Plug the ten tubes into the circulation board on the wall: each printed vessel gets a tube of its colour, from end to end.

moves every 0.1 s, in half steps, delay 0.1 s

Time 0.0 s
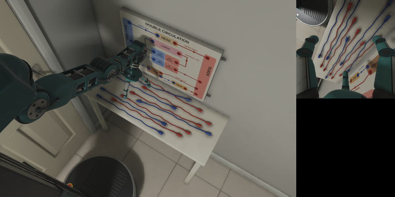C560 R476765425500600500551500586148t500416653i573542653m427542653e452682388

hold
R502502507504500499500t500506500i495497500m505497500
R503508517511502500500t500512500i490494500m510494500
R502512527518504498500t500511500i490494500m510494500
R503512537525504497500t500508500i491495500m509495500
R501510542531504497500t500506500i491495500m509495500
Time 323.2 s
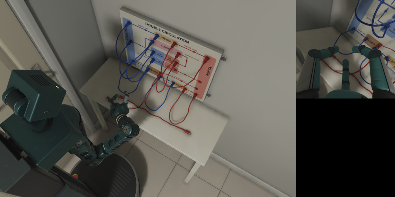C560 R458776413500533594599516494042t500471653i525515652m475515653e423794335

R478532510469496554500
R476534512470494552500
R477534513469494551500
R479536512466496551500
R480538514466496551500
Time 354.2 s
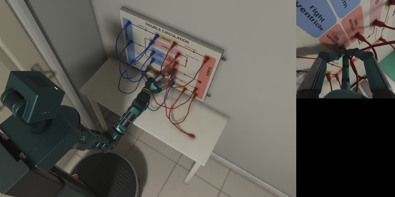C560 R527757438584469544531460414006t500491651i510506651m489506650e440790353

R516506523
R515508521
hold
R514508520
R510506512
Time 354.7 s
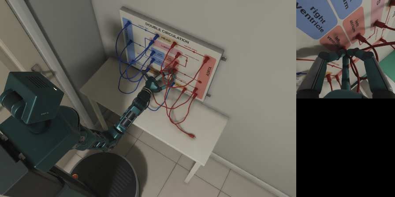C560 R527757438584468544530461413006t500491651i511506651m489506649e441789354

R504504505
R502502499
R498500494
R498500494i495497498
hold
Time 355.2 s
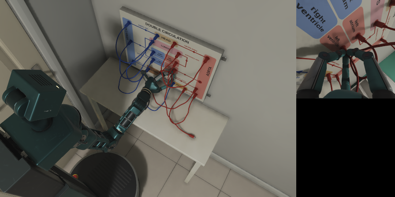C560 R527757438584469545531460414005t500491651i510506651m490506650e440790353

Rm504498499
Ri495497497
Rt500504499i494497497m505497498
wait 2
R500498497t500499499i498499498m501499499
R502498499t500492501i504502500m495503501
Rt500487501i509505501m491505502
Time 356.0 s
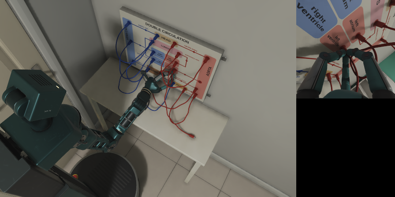C560 R526757438584469545532460414005t500491651i510506652m490506651e440790352

Rt500488501i509505501m491505502
R497502500i508505501
R493504501i506503501
R480508501
R467514498
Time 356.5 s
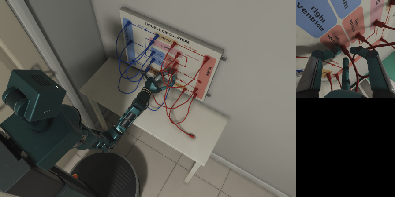C560 R526757438584469545531460414029t500478652i520512652m481511653e440790352

R451518488i500500501
R439520475i498499500
R426526462493500498500
R419530455482500497500t500497500i501500499m498501499
R429530454463500496500t500493500i505503499m494503499
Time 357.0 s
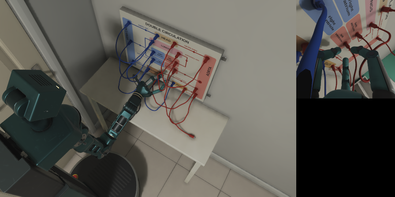C560 R510763432584471546531456416029t500477652i520512653m480511653e426794339

R448528455449504495500i505503500m494503500
R456526456444506494500
R448528455440500492500
R439526454436494488500
R434532453436488485500
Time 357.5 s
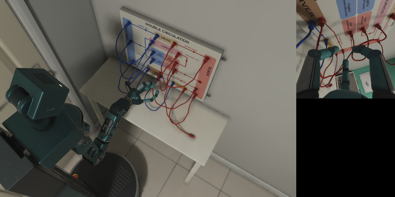C560 R503767421591492541521423439042t500471652i525514653m475515652e425793339

R493494495509496498500 B500500500
hold
hold
R493508495498476491500
hold
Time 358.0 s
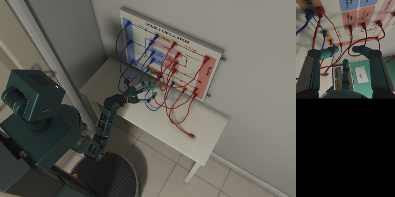C560 R501765419594494533517424437042t500470652i525515653m475515652e426794341

R491506505
R490500503
R491500502
R495502504
R495502504
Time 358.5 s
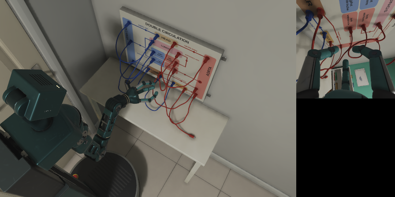C560 R503765420593494536519423438042t500470652i525515653m475515652e426793341

R494500505
R494498505
R497500505
R498500504
R498500504
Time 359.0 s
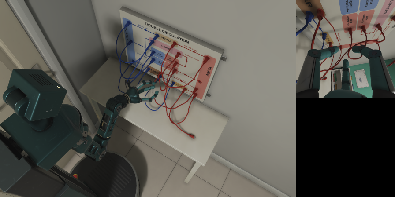C560 R503765421593493537519423439042t500470652i525515653m475515652e426793342

Rt500501500i499499500m501499500
R502498512499496496500t500505500i496497500m504498500
R508494522
R517492530497498497500t500505500i495497500m504497500
R524490529499502498500t500505500i495497500m504497500
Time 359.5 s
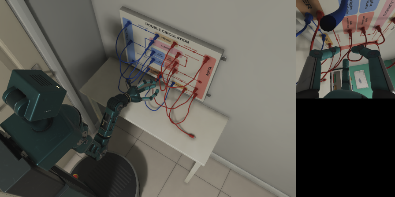C560 R504764423592492538519423440035t500474652i522513653m477513652e427793343

R527490527500504500500t500505500i495497500m504497500
R528488521502506499500t500505500i495497500m504497500
R534488513508508501500t500505500i495497500m505497500
R541490506518508506500t500505500i495497500m505497500
R539494497522504508500t500505500i495497500m505497500
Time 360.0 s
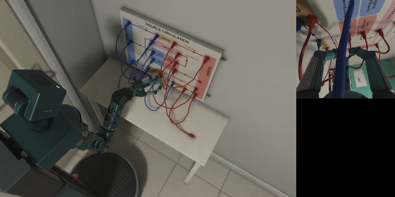C560 R513761429594491533515425436018t500483652i514508653m484509653e434791353

R534496488525502508500t500505500i495497500m505497500
R530498483525500508500t500505500m505497500
R529500482523498507500t500502499i496498498m504498498
R528500480523496507500t500501500i499499499m501499499
R525500480522496508500t500501500m501499500
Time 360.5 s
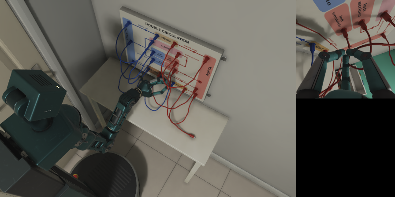C560 R521761426595492530519440422004t500489652i509505653m491505652e435791351

R523500481519498508500
R520502481517500505500i501500501
R513502487513500503500
R505502493
hold
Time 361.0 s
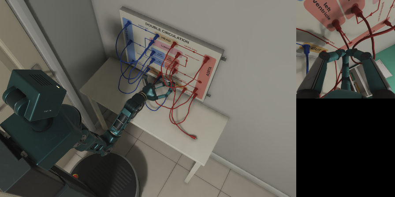C560 R526761421595492530524456414003t500490652i508505652m492505652e436792348

hold
hold
hold
hold
R487500477
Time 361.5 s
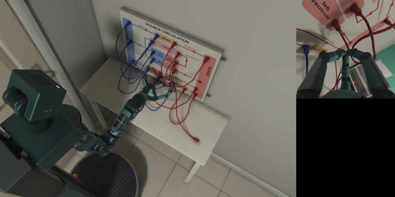C560 R526761421595492530524456413003t500490652i508505652m492505652e436792348

R473502455
R463504439
R460504432
R460506422503500500500
R461508421507500502500
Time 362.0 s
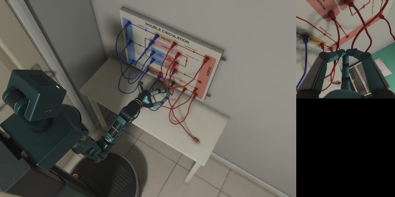C560 R519762409595492530524456413003t500490652i508505653m492505652e427794339

R464508424511500504500
R470508432515502503500
R478510438521506504500
R486512442525508505500t500497500i503501500m497502500
R493510454525510505500t500491500i507504500m492504500
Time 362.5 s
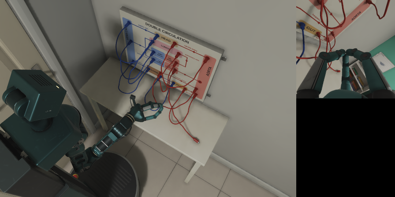C560 R510764389595491528524467409003t500490652i509505653m492505652e409792326

R497506474515508503500t500488500i510506500m489506500
R499502493
hold
hold
hold
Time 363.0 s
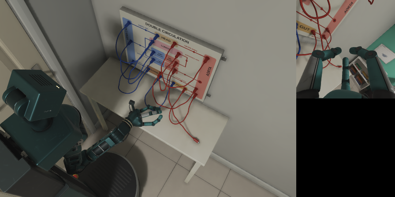C560 R509765383597491523521479404026t500478652i518511653m481511652e403791324

R511498501489498496500t500497500i503502500m498501500
R524494501477496493500t500493500i507504500m494504500
R534492498464496491500
R539492491453496487500
R541494487446496485500
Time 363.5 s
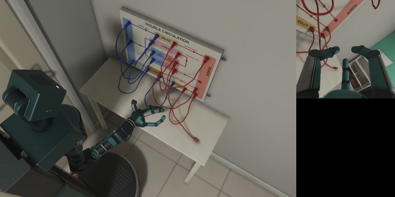C560 R515764383596490527521459411040t500471652i525514653m476514652e410793330

R539496484443498484500
R534498482442498483500
R529500482442496483500
R525502483442496483500
R521504485444496482500
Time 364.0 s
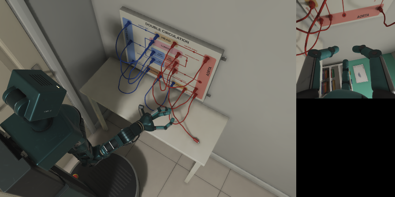C560 R523763379593491535514420441042t500471652i526515653m475515652e421794334

R520506486444496482500
R517508486442496483500
R514508486442494483500
R514508486442494483500
R514510486442494486500
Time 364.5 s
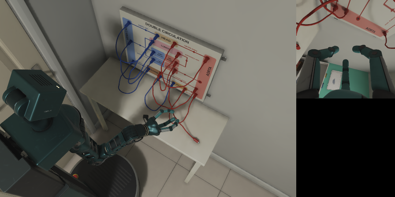C560 R528765375590496543500400491042t500471652i526515653m474515652e428794336

R514510489442494486500
R512510490442494486500
R512510490440494487500
R512510490440492490500
R511510491441492491500
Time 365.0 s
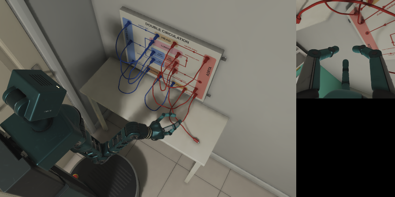C560 R532768372588509547485411544042t500471652i526515653m474515652e433793338

R511510491441492491500
R511510491440492492500
R509510492439492495500
R511510494439494495500
R512512496441494497500
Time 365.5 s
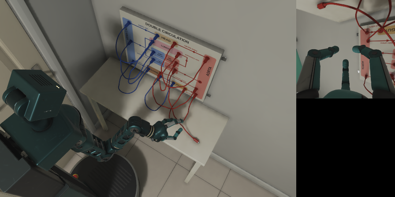C560 R535772369585531543474454585042t500471652i526515653m474515652e438792342

R510512497441492497500
R510510500440492500500
R508512501440492500500
R510514502439492501500
R510514502440494502500
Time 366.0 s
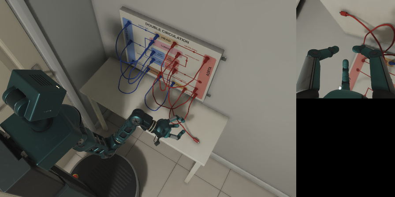C560 R537776368583550525467506594042t500471652i526515653m474515652e441791346

R509514505441494504500
R509516508440494505500
R510516510440494505500
R510518512440494505500
R511520514441494507500
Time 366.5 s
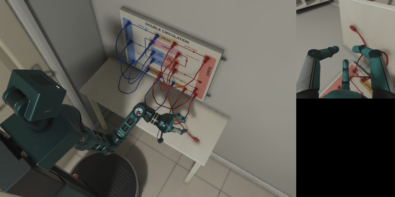C560 R540780369580560501461550578042t500471652i526515653m474515652e443790349

R511522517442494508500
R514524520442496511500
R516528520443498513500
R520532518453500512500
R522536511465500511500
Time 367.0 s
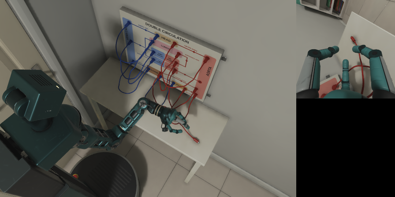C560 R544787373574559468452580536042t500471652i526515653m474515652e447787357

R521538501
R518534490
R509522492
R503508497502500499500
R500500500502500499500
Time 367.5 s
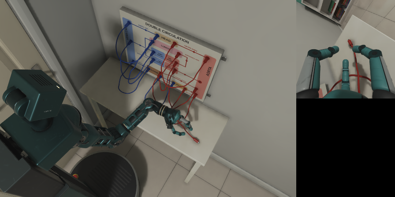C560 R548795372572558461449582527042t500471652i526515653m474515652e448787357

hold
R502500499
R509502495
R518504490
R526504484
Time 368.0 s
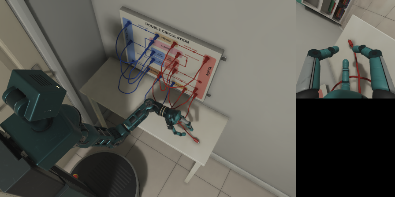C560 R550795372572558461449582527042t500471652i526515653m474515652e449786357

R535508479
R538522480
R535538479t500502500i497498500m502499500
R523548487t500504500i495497500m504498500
R511550494t500504500m504498500
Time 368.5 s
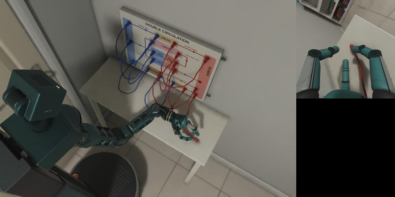C560 R558801367572558461449582527040t500472652i524514653m475514652e453785356

R503540497t500502500i497498499m503498499
R502530499t500505498i493496497m507496497
R502520499t500501500i498499499m501499500
R502514499t500503499i496497498m504498499
R502508499t500504499i494497498m505497498
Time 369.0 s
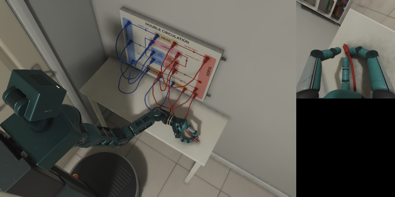C560 R559810366572557461449582527027t500477651i518510651m481511651e454785356

Rt500499501i503502502m498501501
hold
hold
R502502499t500504500i499499501m501499501
R503506500m502499501
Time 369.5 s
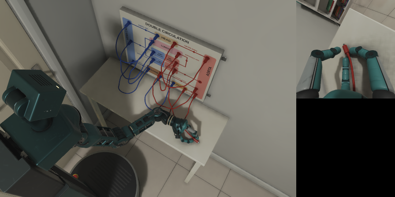C560 R559810366572557461450582527027t500477652i518510652m481511651e454785356

R504508499t500502500i500500501m500500501
R504510499t500503499i496498498m503498499
R503512497t500505498i493496497m506496497
R502514499t500505498i493496497
Rt500504499
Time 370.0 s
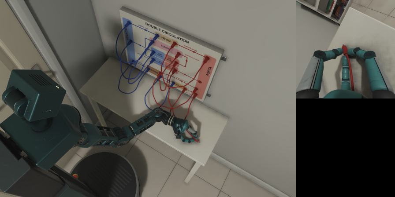C560 R560811366572557461450582528011t500485650i511506650m489507649e455784357

Rm502499499
hold
Rt500502499i497498499m503499499
hold
hold
R491488502
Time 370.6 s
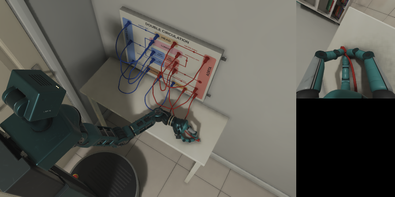C560 R560811366572557462450582528008t500486650i510506650m489506649e455784357

R484466508
R479440512506500501500
R479426509514498501500
R495422504527492504500
R514424499538488505500
